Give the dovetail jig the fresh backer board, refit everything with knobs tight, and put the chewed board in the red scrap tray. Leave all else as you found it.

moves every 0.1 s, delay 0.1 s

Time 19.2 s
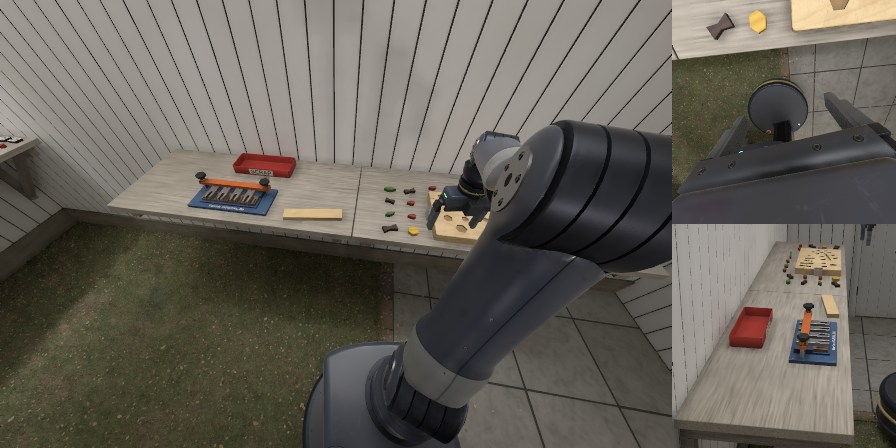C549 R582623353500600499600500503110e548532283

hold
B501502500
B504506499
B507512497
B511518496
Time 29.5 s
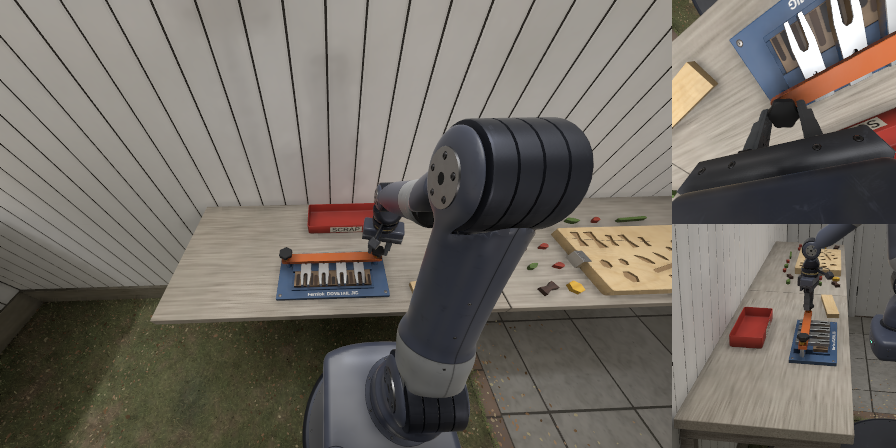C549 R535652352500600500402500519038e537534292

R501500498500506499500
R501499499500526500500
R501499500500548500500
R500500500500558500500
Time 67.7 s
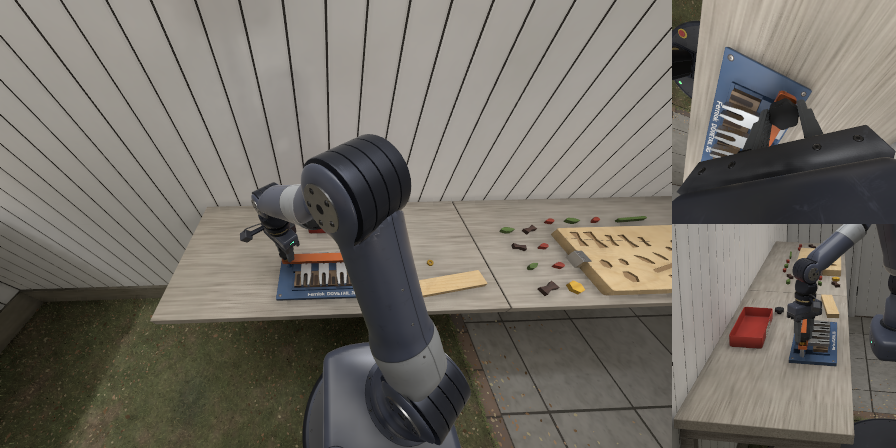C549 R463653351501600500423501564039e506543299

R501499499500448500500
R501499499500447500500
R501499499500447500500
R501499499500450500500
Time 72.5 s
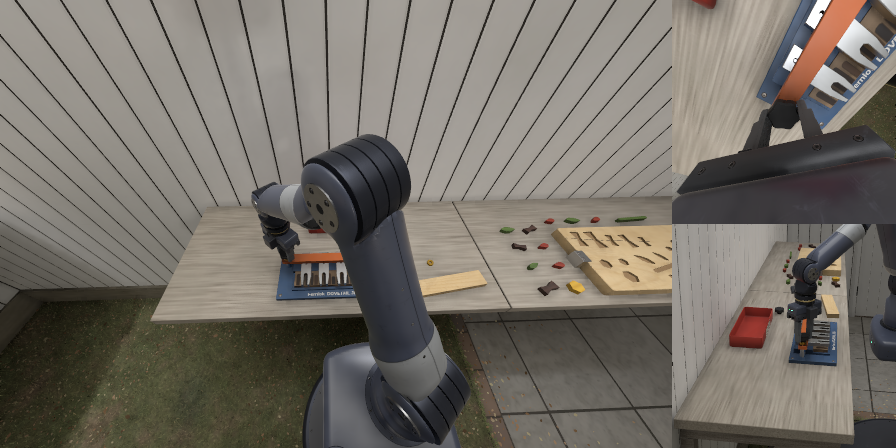C549 R463653351501600499581499442038e506543299

R501499499500441501500
R501499499500441501500
R501499499500440501500
R501499499500440501500
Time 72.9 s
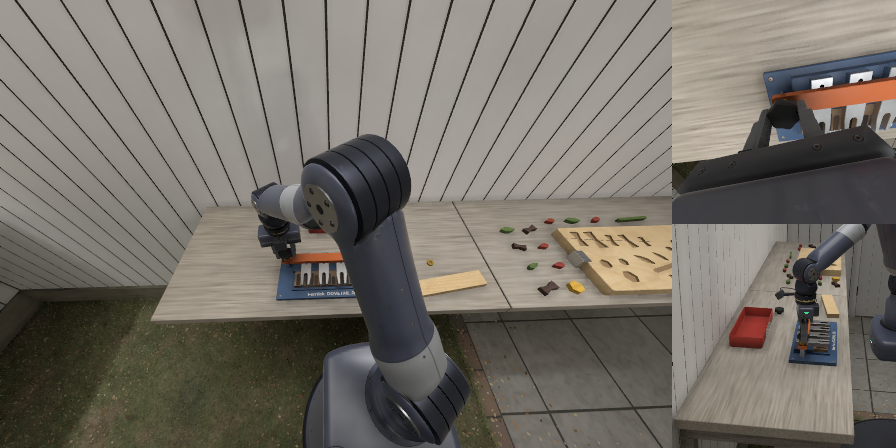C549 R463653351501600499596499527038e506543299

R501499499500440501500
R501499499500440501500
R501499499500439500500
R501499499499441500500
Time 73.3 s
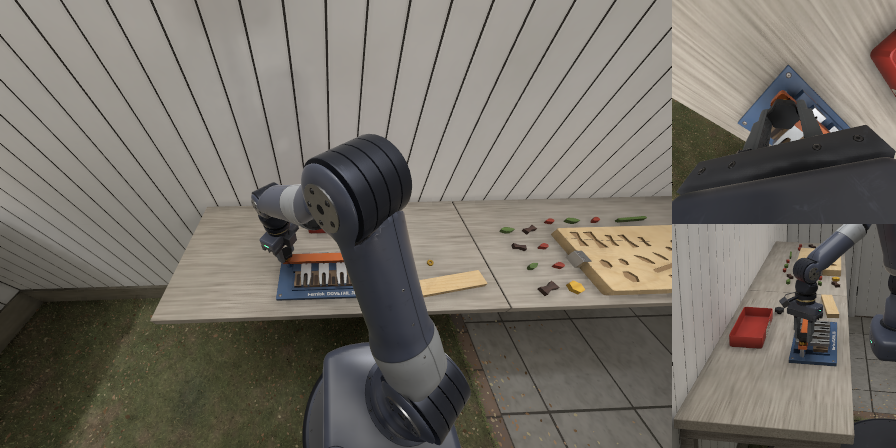C549 R463653351501600500539500592038e506543298

R501499499499440500500
R501499499499439500500
R501499499499440500500
R501499499499440500500
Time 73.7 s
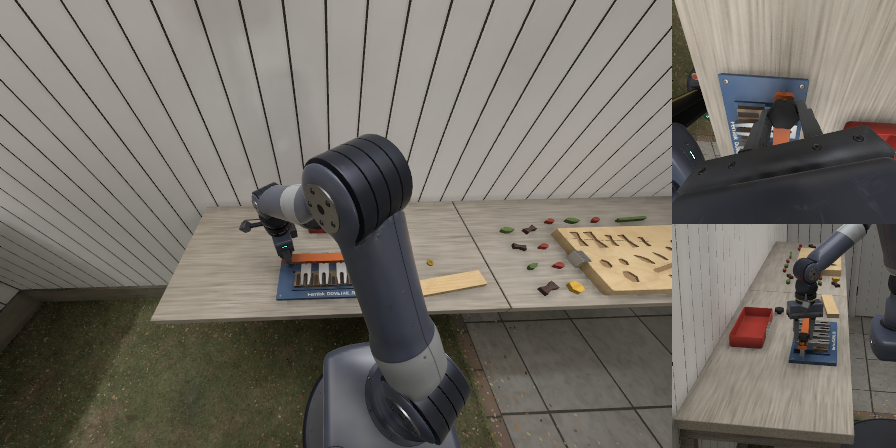C549 R463653351500600500452500588038e507543298

R501499499500441500500
R501499499500440499500
R501499499500441499500
R501499499500440499500
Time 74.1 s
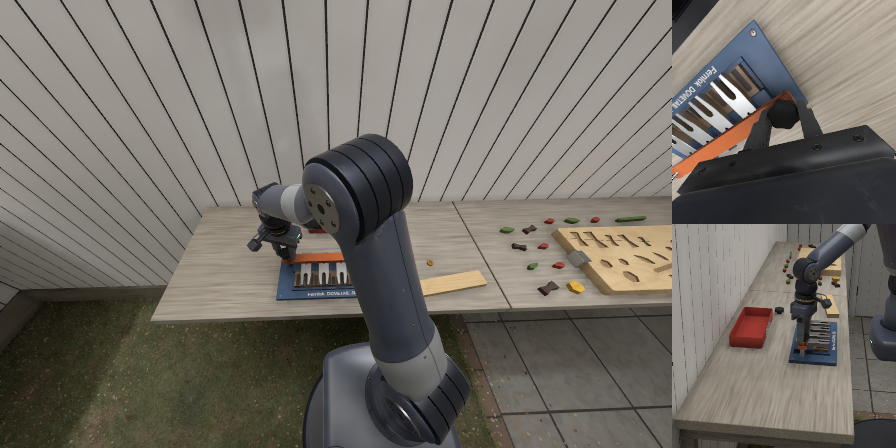C549 R463653351500600500402500517038e507543298

R501499499500444499500
R501499499500465499500
R501499499500487499500
hold
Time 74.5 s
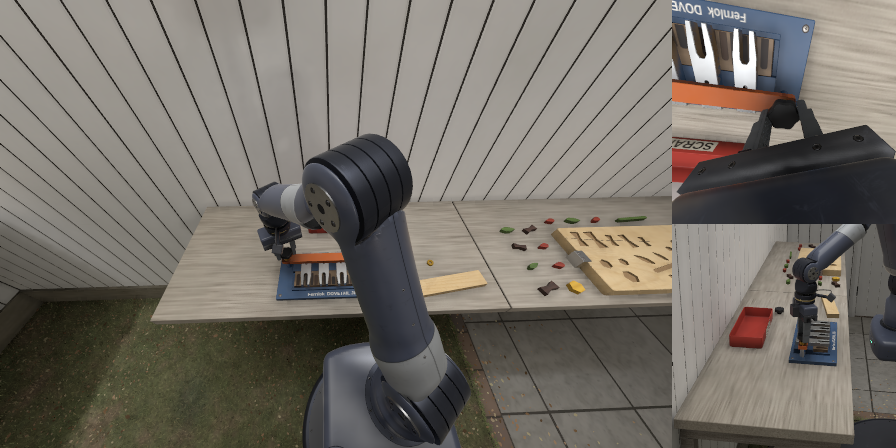C549 R463653351500600499411499455038e507543299

hold
R501499499500501499510
R501499499500506499500
R501499499500527499500
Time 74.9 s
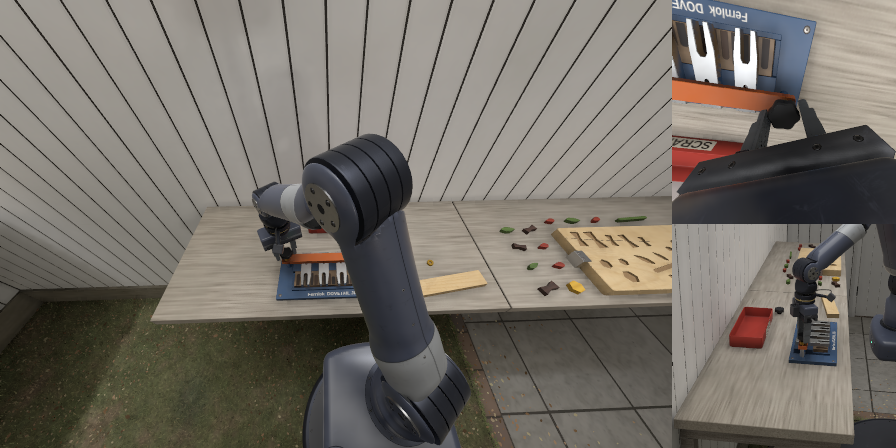C549 R463652351500600499411500455047e507543299

R501499500500548500500
R501499500501557500500
R502499500500559500500
R501499499500560500500
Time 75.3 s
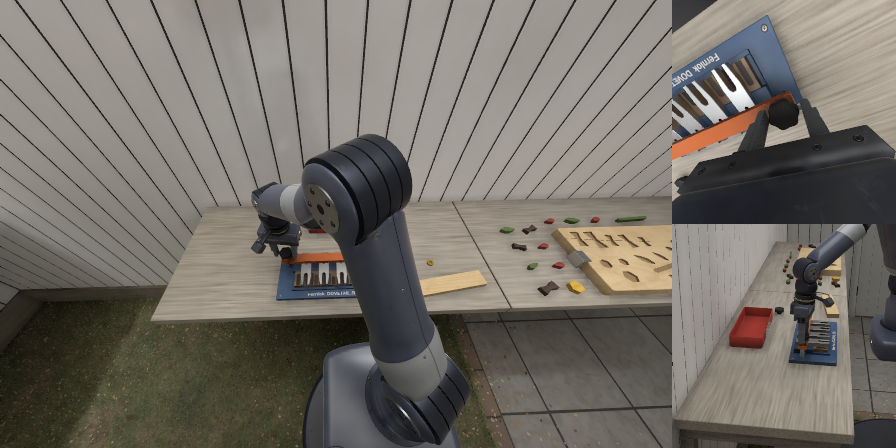C549 R463652351500600500403501522048e506543299

R501500500500561500500
R501500499500559500500
R501499499500560500500
R501499499500559500500
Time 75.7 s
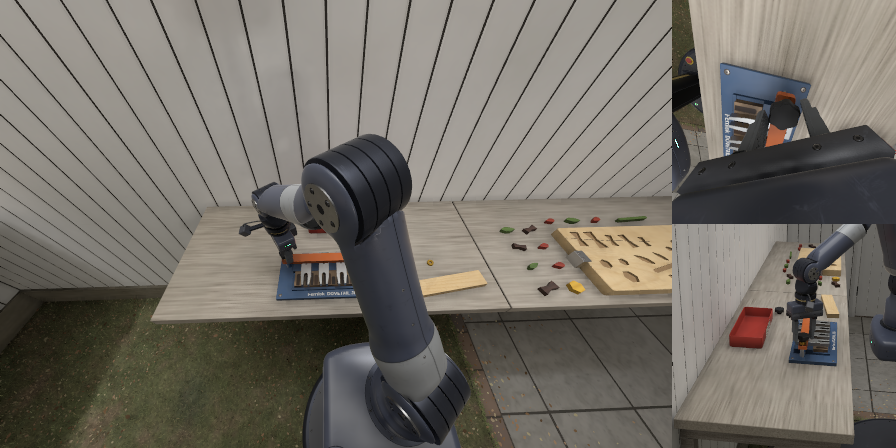C549 R463653351500600500458501591048e506543299

R501499500500559500500
R501499500500560500500
R501499500500559500500
R501500499500559500500
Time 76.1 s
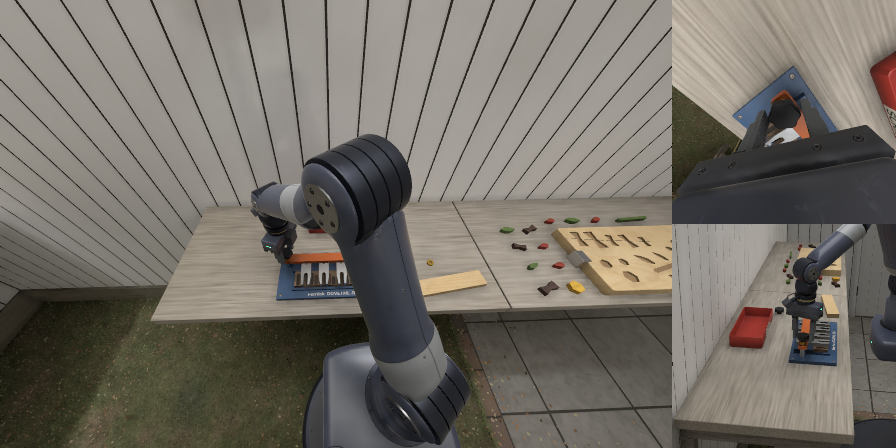C549 R463652351501600500544500590048e506543299

R501500499500559501500
R501499499500560501500
R502499500500560500500
R501499500500559500500
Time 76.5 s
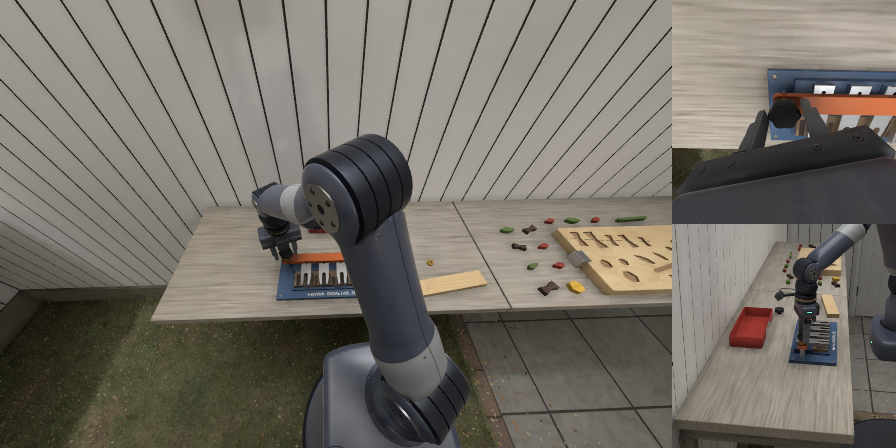C549 R463652350500600499597500523048e507543299

R501499500500560500500
R501499499500559500500
R501500499500560500500
R501500499500560500500
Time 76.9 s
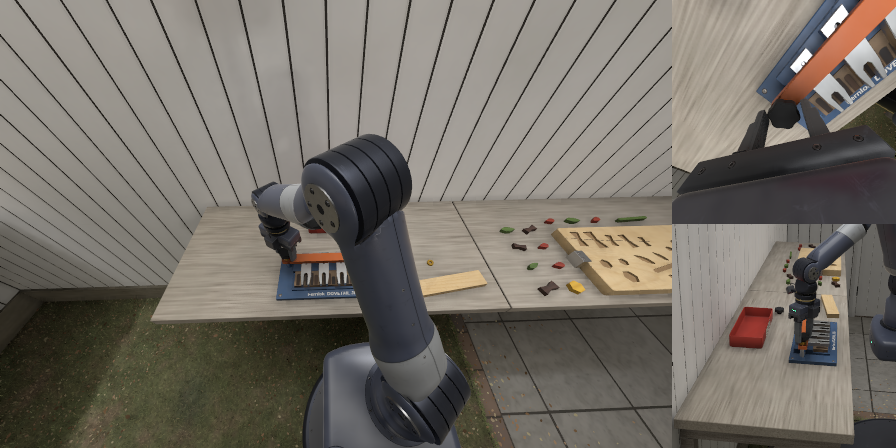C549 R463652351501600499579499438048e506543299

R501499500500559500500
R501499500500559500500
R501499499500559500500
R501499499501561500500
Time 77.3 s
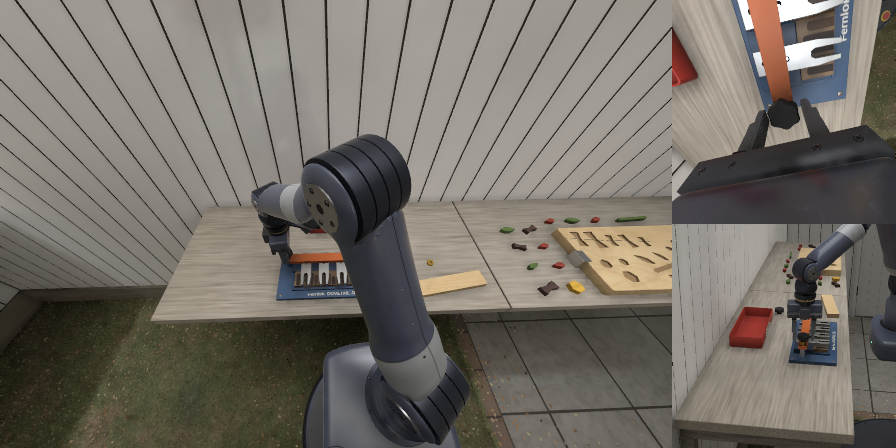C549 R463652351501600499502499400048e506543299

R501499500501556500460
R501499500500535500460
R501500500500510501460
R501500499500478501490
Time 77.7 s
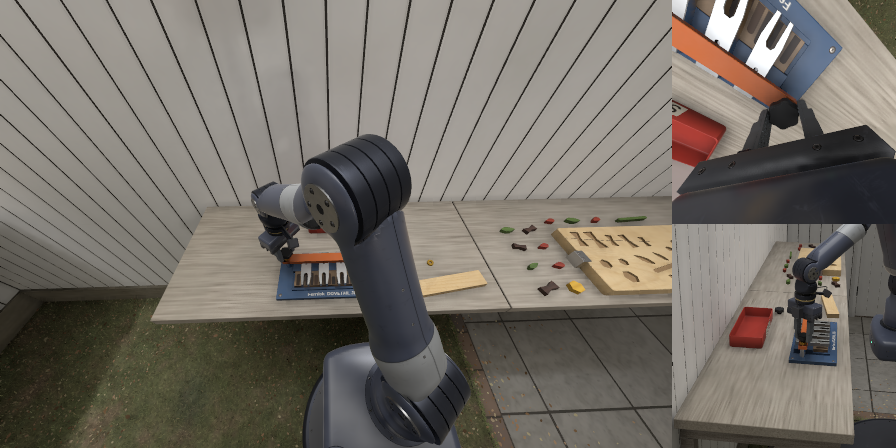C549 R463652351501600499441500420039e506543299

R501499499500453500490
R501499499500442500490
R501499499500440500500
R502499499500440500500
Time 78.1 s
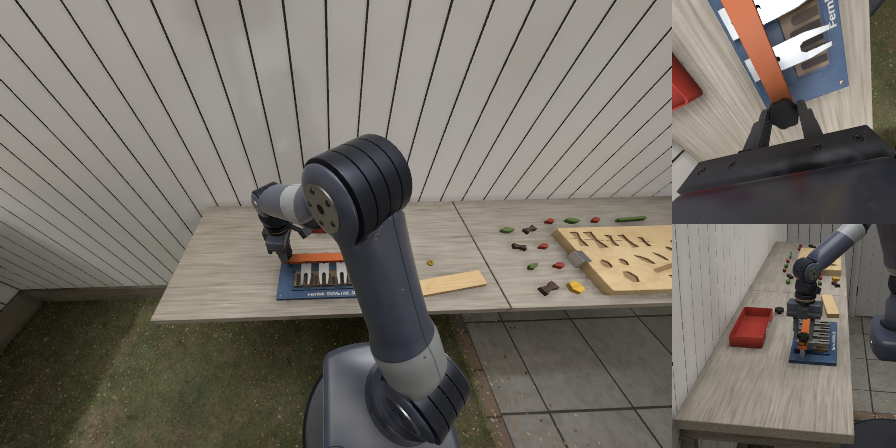C549 R463652351500600500504500400038e506543299

R502499499500440500500
R501499499500440500500
R501500500500440500500
R501500500500440500500
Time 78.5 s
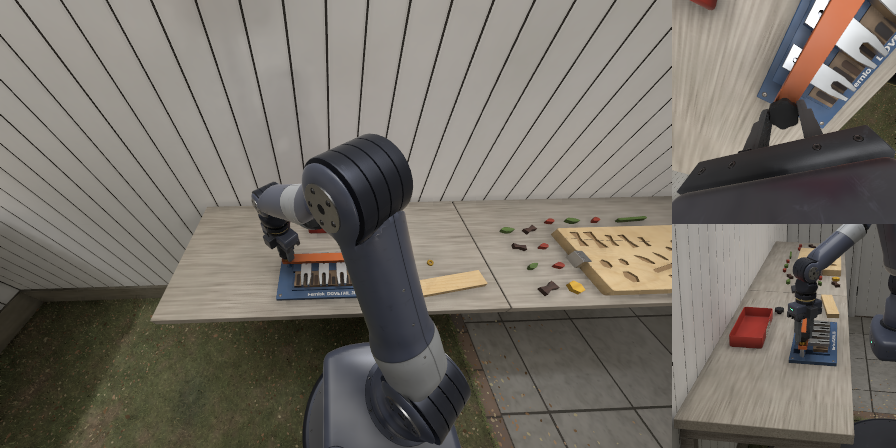C549 R463652351500600500581500441038e507543298

R501500500500440500500
R501500500500440500500
R501499500500439500500
R501499500500441500500
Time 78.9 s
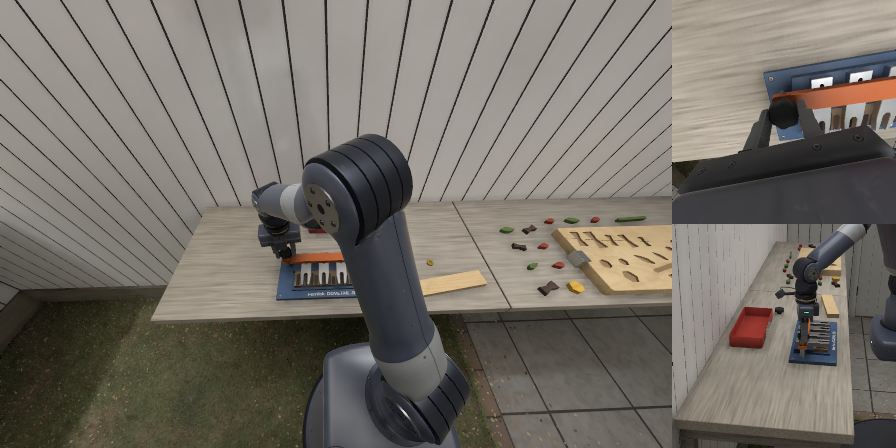C549 R463652351500600499596500526038e507543299

R501499500500440500500
R501499500500441500500
R501499500500440500500
R501499499500439500500
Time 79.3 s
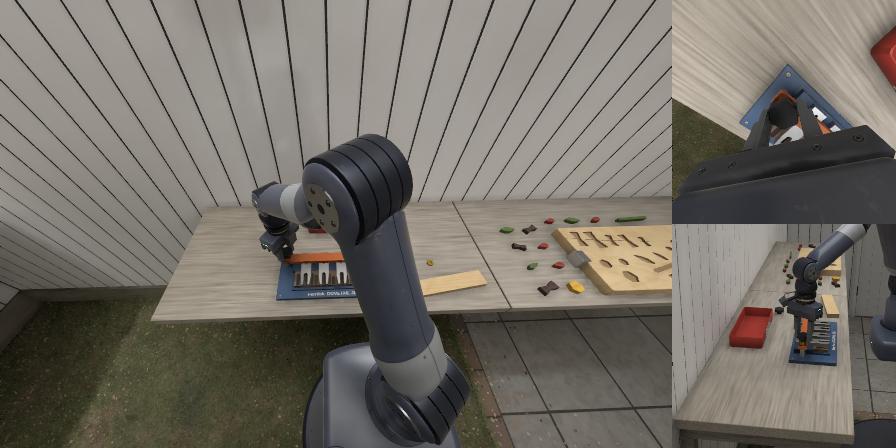C549 R463652351500600499540501591038e507543299

R500499499500439500500
R500499499500439500500
R500499499500440500500
R501499499500440500500
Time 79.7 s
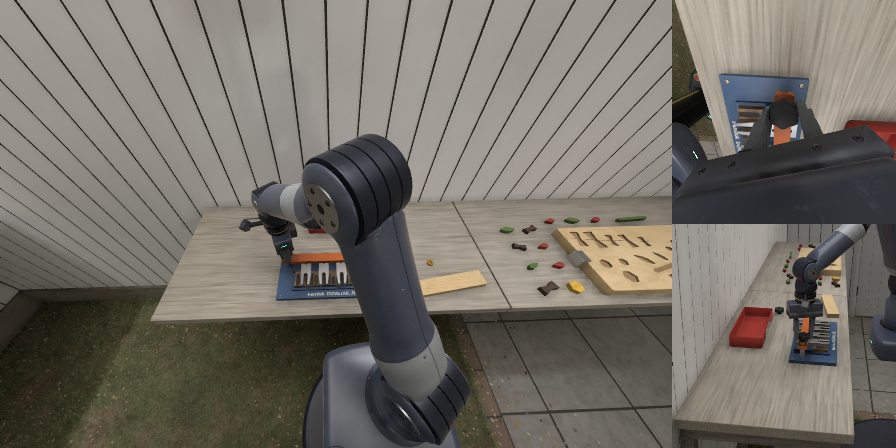C549 R463652351501600499453501588038e506543299

R501499499500440500500
R501499499500441500500
R501499499500440500500
R501499499500440500500
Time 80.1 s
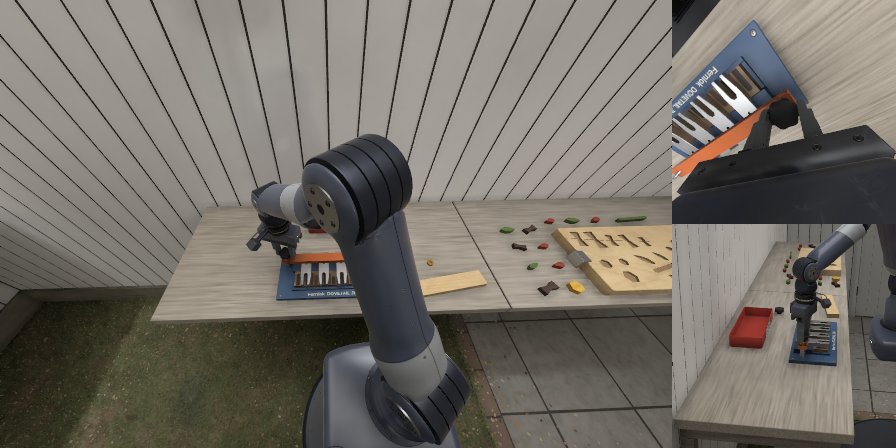C549 R463652351501600500402501519038e507543299

R501499499500444500500
R501499499500464500500
hold
R501500499500498500500
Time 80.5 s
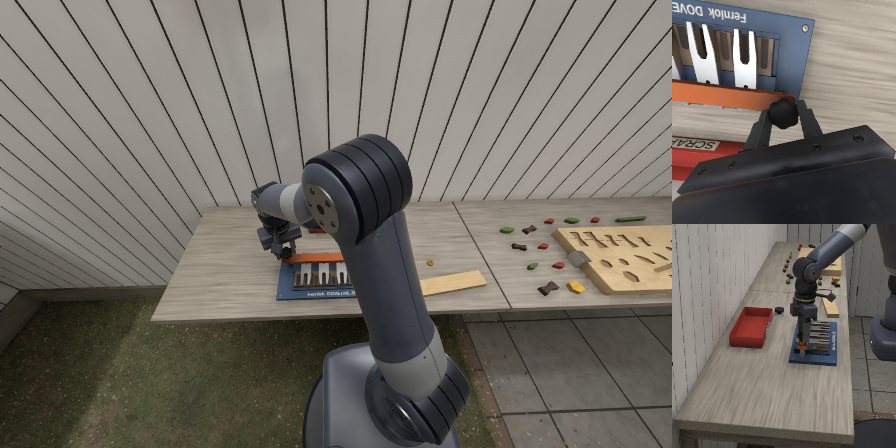C549 R463652351501600500410500456038e507543298

hold
R501500499500500500510
R501500499500501500500
R501499499500506500500
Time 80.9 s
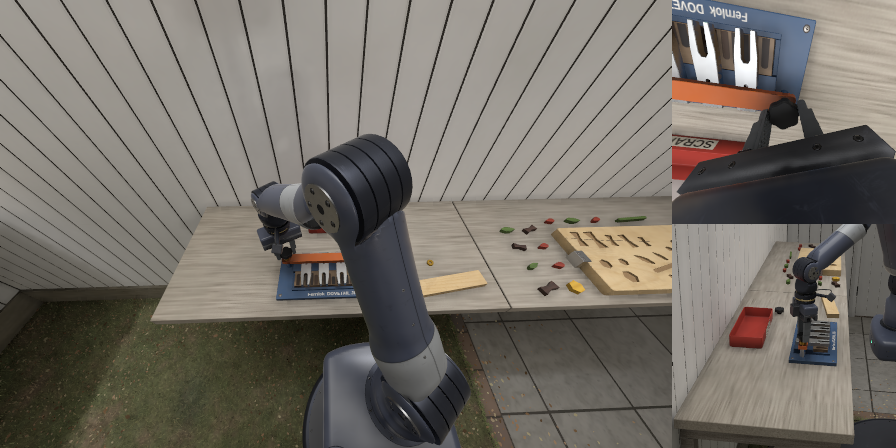C549 R463652351501600500411500455044e506543299

R501499499500526500500
R501499500500547501500
R501499500500557501500
R501499500500558500500
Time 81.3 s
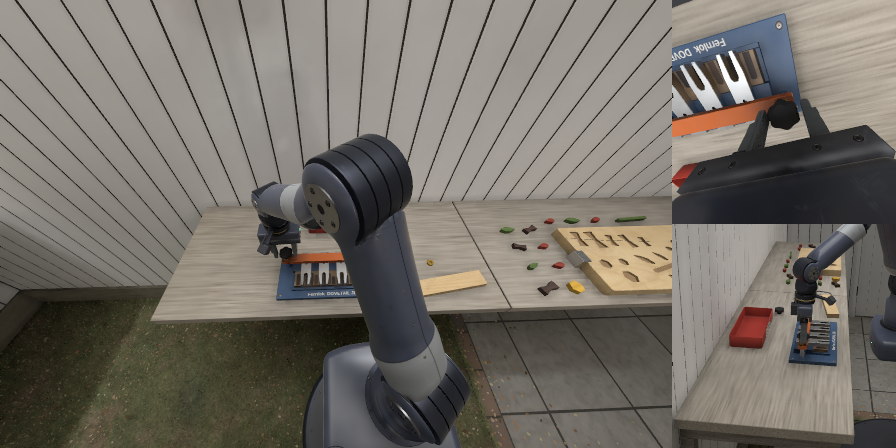C549 R463652351500600499400500502048e507543299

R501499499500560500500
R501500499500560500500
R501499499500559500500
R501499500500559500500
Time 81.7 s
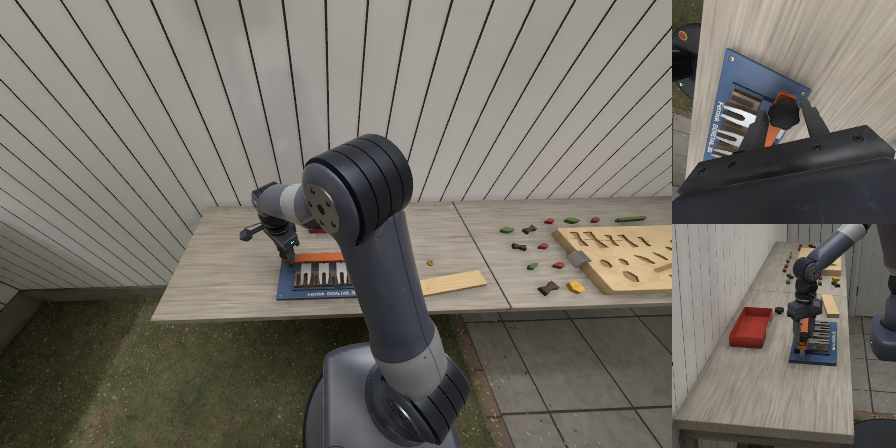C549 R463652351500600500439501579048e507543298

R501499500500559500500
R501500500500559500500
R501500499500559500500
R501499499500560500500
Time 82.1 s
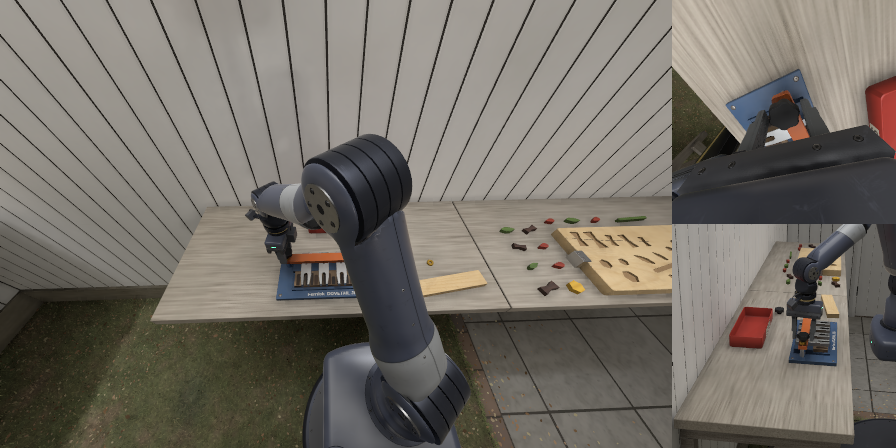C549 R463652351501600500523500597048e506543299

R502499499500559501500
R501499500500559501500
R501499500500559500500
R501499500500560500500
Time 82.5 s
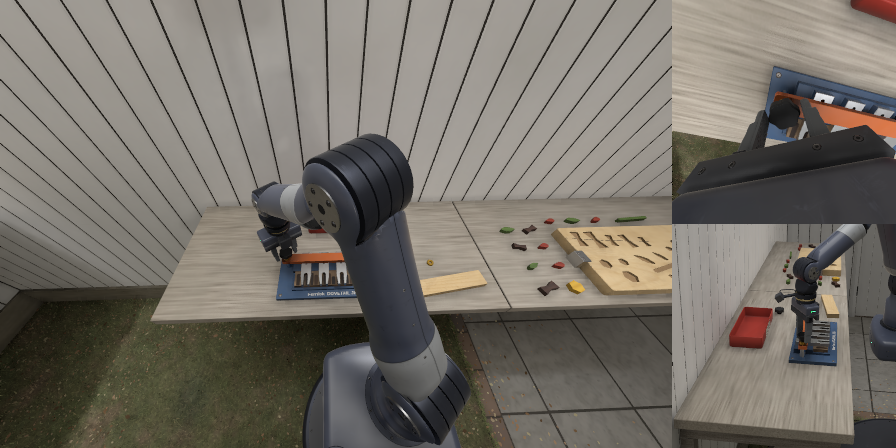C549 R463652351500600500590500544048e507543298

R501499499500560500500
R501500499500559500500
R501500499500558500500
R501499500500559501500
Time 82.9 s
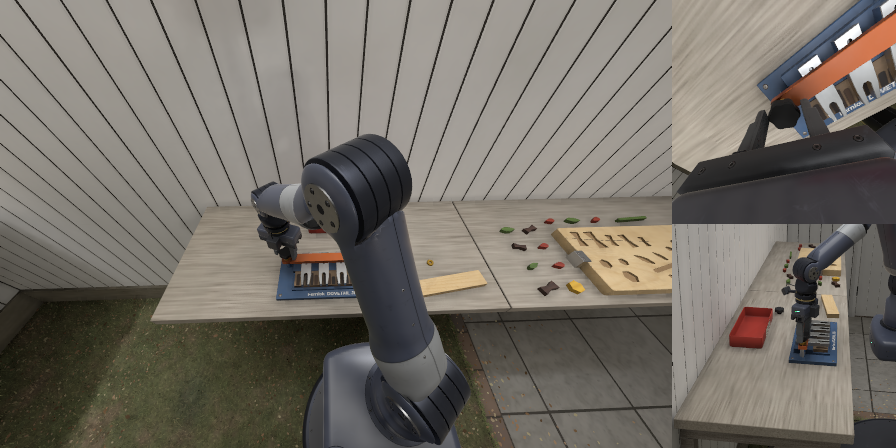C549 R463652351501600499591499458048e506543299

R501499500500559501500
R501499499500559500500
R501499499500560500500
R501499500500559500500
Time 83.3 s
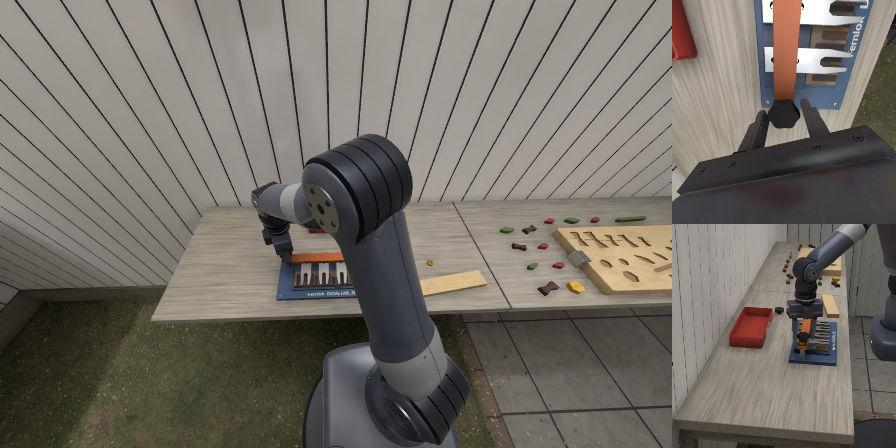C549 R463652351500600499524499403048e507543299

R502500500500559500500
R501500499500555500460
R501499499500536500460
R501499500500510500460
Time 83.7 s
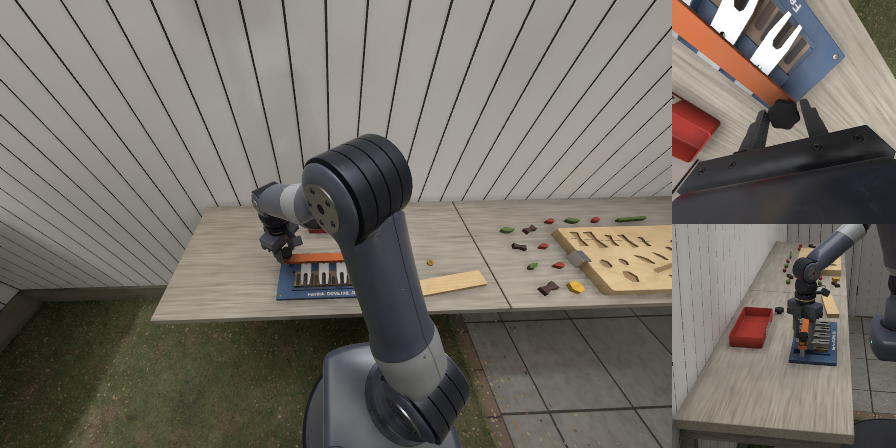C549 R463652351500600499445500416042e507543299

R501499499500478500460
R501499499500453500500
R501499499500442500500
R501499499500441500500
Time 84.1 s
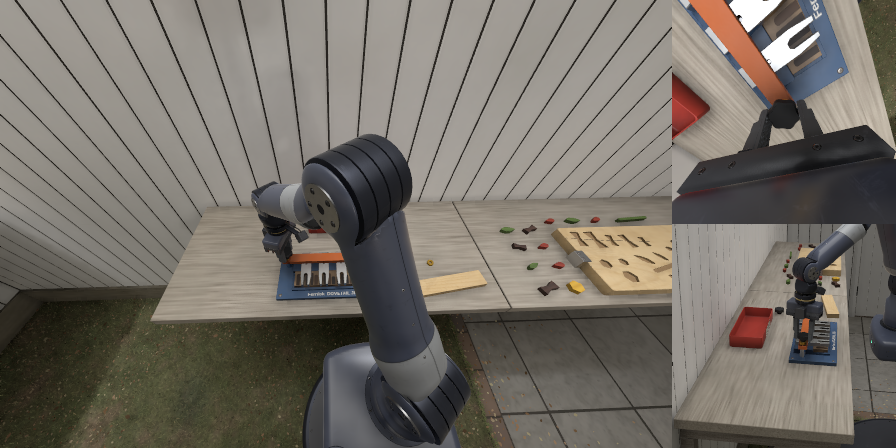C549 R463652351501600499484499401039e507543299

R501499499500441500500
R501499499500439500500
R501499499500440500500
R501499499500441500500
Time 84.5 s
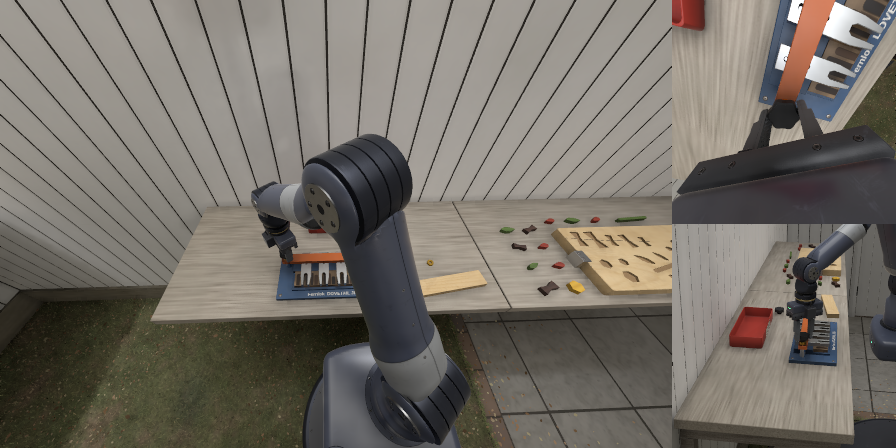C549 R463652351501600499566499425039e506543299

R501499499500440500500
R501499499500440500500
R501499499500439500500
R501499499500439500500
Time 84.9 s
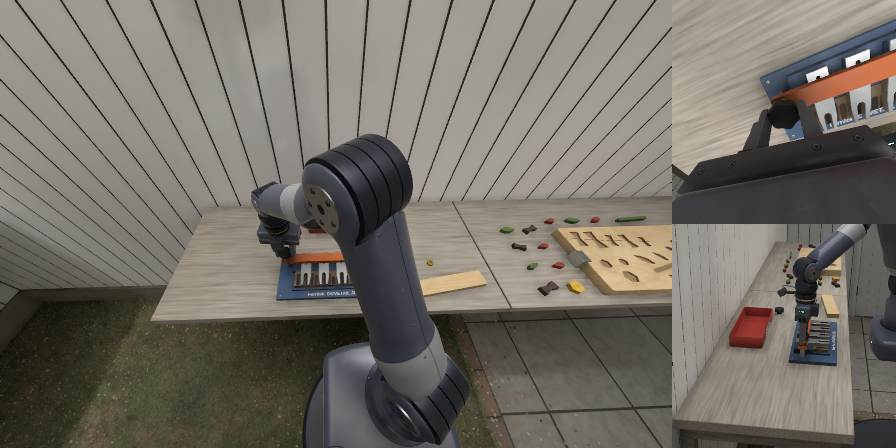C549 R463652351501600500600499505039e507543298

R501499499500440500500
R501499499500440500500
R501499499500441500500
R501499499500441500500
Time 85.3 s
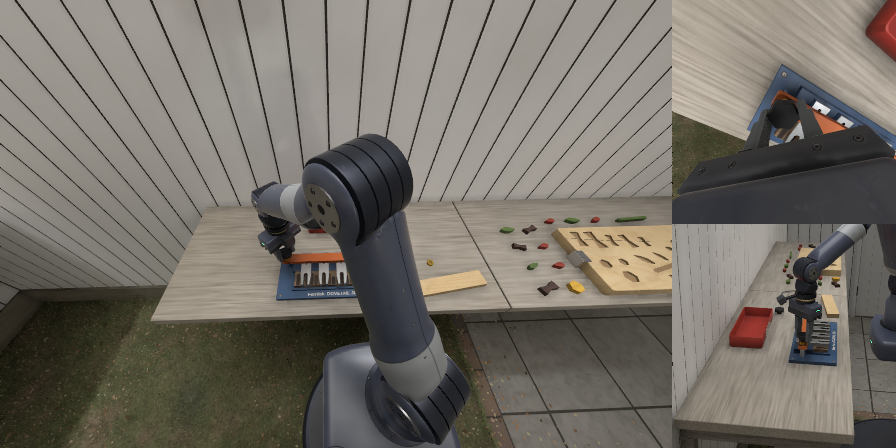C549 R463652351501600500557500582039e507543298

R501499499500441500500
R501499499500440500500
R501499499500439500500
R501499499500441500500
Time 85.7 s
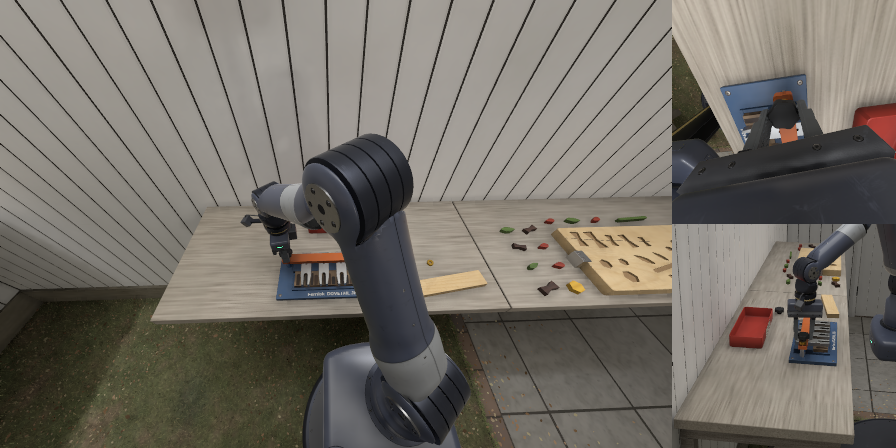C549 R463652351500600500472500596039e507543298

R501499499500440500500
R501499499500440500500
R501499499500440500500
R501499499500441500500
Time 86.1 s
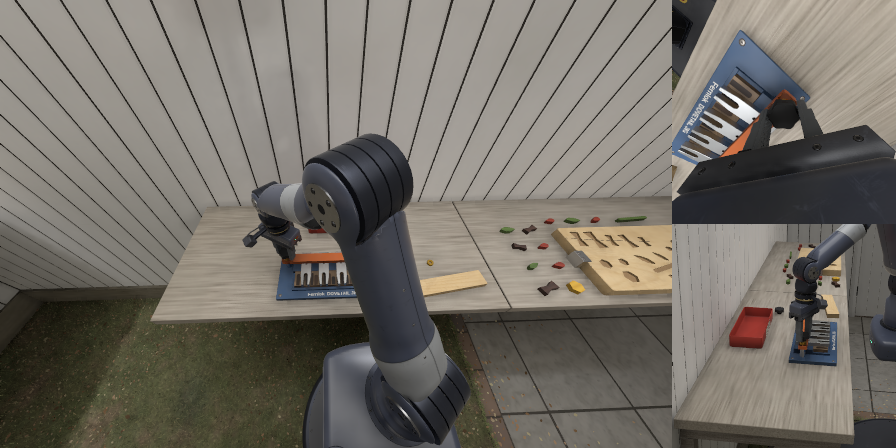C549 R463652351500600499408501538039e507543298

R501499499500441500500
R501499499500444500500
R501499499500464500500
R501499499500488500500
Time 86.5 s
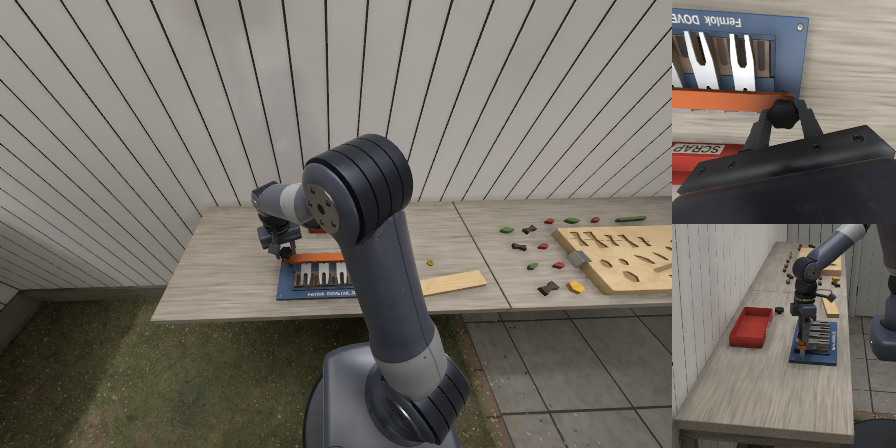C549 R463652351500600499409500458039e507543298

hold
hold
R501499499500501500510
R501499499500506500500
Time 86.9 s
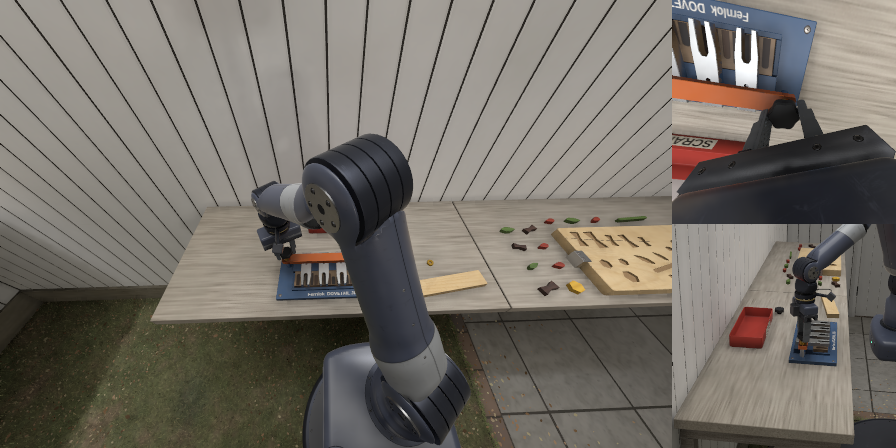C549 R463652351500600499411500454039e507543298

R501499499500526500500
R501499500500547500500
R501499500500558500500
R501499500500559500500
